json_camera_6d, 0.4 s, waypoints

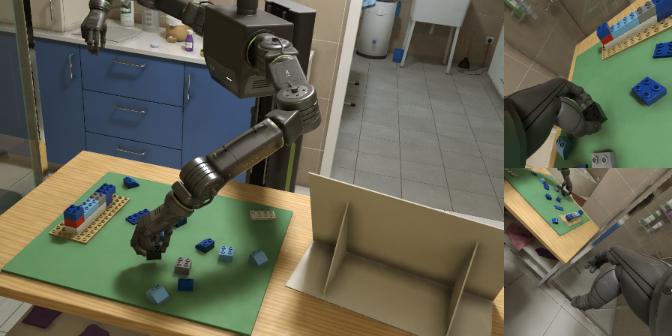R -484 -377 1615, -9 88 47, -12 46 -88, 53, tips 13 6 104, 20 72 106, 6 72 105, -8 34 55, -18 33 50. L -214 174 1103, -9 88 47, 97 -4 26, 26, tips 12 -18 105, 20 -57 106, 5 -57 105, -8 -34 52, -17 -33 46. Base. Camera 742, 9 -88 -47
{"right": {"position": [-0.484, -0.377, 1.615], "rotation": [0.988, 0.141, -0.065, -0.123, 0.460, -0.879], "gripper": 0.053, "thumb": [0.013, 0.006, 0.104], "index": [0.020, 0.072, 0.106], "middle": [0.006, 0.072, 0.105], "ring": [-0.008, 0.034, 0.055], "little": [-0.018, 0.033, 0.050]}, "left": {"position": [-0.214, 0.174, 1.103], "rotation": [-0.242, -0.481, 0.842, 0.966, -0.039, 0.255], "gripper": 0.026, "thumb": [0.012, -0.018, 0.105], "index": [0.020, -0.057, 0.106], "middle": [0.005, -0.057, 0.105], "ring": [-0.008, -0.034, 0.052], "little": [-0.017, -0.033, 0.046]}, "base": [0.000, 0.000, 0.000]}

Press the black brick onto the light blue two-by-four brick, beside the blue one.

{"right": {"position": [-0.484, -0.377, 1.615], "rotation": [0.988, 0.140, -0.065, -0.123, 0.459, -0.880], "gripper": 0.053, "thumb": [0.013, 0.006, 0.104], "index": [0.020, 0.072, 0.106], "middle": [0.006, 0.072, 0.105], "ring": [-0.008, 0.034, 0.055], "little": [-0.017, 0.033, 0.050]}, "left": {"position": [-0.290, 0.110, 1.131], "rotation": [-0.016, -0.477, 0.879, 0.996, 0.071, 0.056], "gripper": 0.011, "thumb": [0.015, -0.043, 0.097], "index": [0.018, -0.044, 0.102], "middle": [0.004, -0.046, 0.101], "ring": [-0.008, -0.034, 0.049], "little": [-0.017, -0.033, 0.044]}, "base": [0.000, 0.000, 0.000]}
